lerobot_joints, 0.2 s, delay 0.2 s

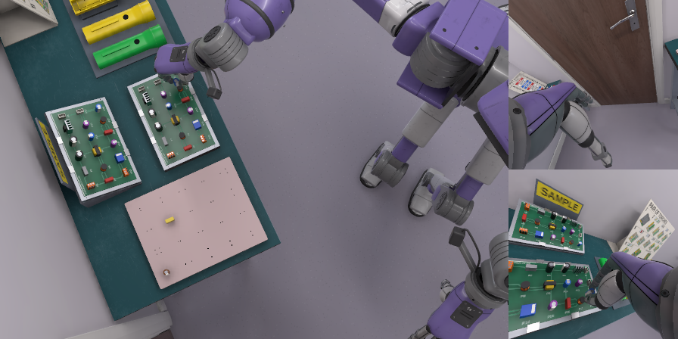R joints 137 113 -102 107 49 -75 69, 335 -646 854, 2 -4 -100, 35 -94 4, 2, tips 15 34 125, 16 58 126, 6 44 68, -10 41 61. L joints 122 22 -58 113 60 -115 74, 502 19 1020, 0 0 -100, -100 0 0, 96, tips 15 12 123, 21 -106 124, 4 -106 125, -13 -107 122. Torso joints 301. Base. Camera 639 -280 2048, -18 -9 -98, -53 85 2
{"right_j1.pos": 136.6, "right_j2.pos": 112.7, "right_j3.pos": -101.6, "right_j4.pos": 107.2, "right_j5.pos": 49.1, "right_j6.pos": -74.8, "right_j7.pos": 69.4, "right_grip.pos": 2, "right_thumb_x.pos": 15.4, "right_thumb_y.pos": 34.0, "right_thumb_z.pos": 124.6, "right_index_x.pos": 16.1, "right_index_y.pos": 57.6, "right_index_z.pos": 126.0, "right_middle_x.pos": 6.2, "right_middle_y.pos": 43.8, "right_middle_z.pos": 68.3, "right_ring_x.pos": -10.2, "right_ring_y.pos": 41.2, "right_ring_z.pos": 60.8, "left_j1.pos": 122.2, "left_j2.pos": 21.5, "left_j3.pos": -58.3, "left_j4.pos": 113.2, "left_j5.pos": 59.8, "left_j6.pos": -115.4, "left_j7.pos": 74.4, "left_grip.pos": 100, "left_thumb_x.pos": 15.1, "left_thumb_y.pos": 12.0, "left_thumb_z.pos": 123.1, "left_index_x.pos": 21.1, "left_index_y.pos": -105.7, "left_index_z.pos": 124.2, "left_middle_x.pos": 4.0, "left_middle_y.pos": -106.3, "left_middle_z.pos": 125.3, "left_ring_x.pos": -12.5, "left_ring_y.pos": -106.8, "left_ring_z.pos": 121.6, "t1.pos": 301.2, "forward.pos": 0.0, "left.pos": 0.0, "turn_left.pos": 0.0}

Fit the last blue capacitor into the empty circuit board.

{"right_j1.pos": 136.4, "right_j2.pos": 112.0, "right_j3.pos": -103.1, "right_j4.pos": 104.2, "right_j5.pos": 47.1, "right_j6.pos": -77.8, "right_j7.pos": 76.5, "right_grip.pos": 0, "right_thumb_x.pos": 16.1, "right_thumb_y.pos": 39.2, "right_thumb_z.pos": 123.4, "right_index_x.pos": 16.8, "right_index_y.pos": 52.6, "right_index_z.pos": 124.6, "right_middle_x.pos": 6.2, "right_middle_y.pos": 43.7, "right_middle_z.pos": 68.0, "right_ring_x.pos": -10.2, "right_ring_y.pos": 41.2, "right_ring_z.pos": 60.8, "left_j1.pos": 122.6, "left_j2.pos": 21.4, "left_j3.pos": -58.1, "left_j4.pos": 113.1, "left_j5.pos": 60.1, "left_j6.pos": -115.6, "left_j7.pos": 74.3, "left_grip.pos": 100, "left_thumb_x.pos": 15.1, "left_thumb_y.pos": 12.0, "left_thumb_z.pos": 123.1, "left_index_x.pos": 21.1, "left_index_y.pos": -105.7, "left_index_z.pos": 124.2, "left_middle_x.pos": 4.0, "left_middle_y.pos": -106.3, "left_middle_z.pos": 125.3, "left_ring_x.pos": -12.5, "left_ring_y.pos": -106.8, "left_ring_z.pos": 121.6, "t1.pos": 298.7, "forward.pos": 0.0, "left.pos": 0.0, "turn_left.pos": 0.0}
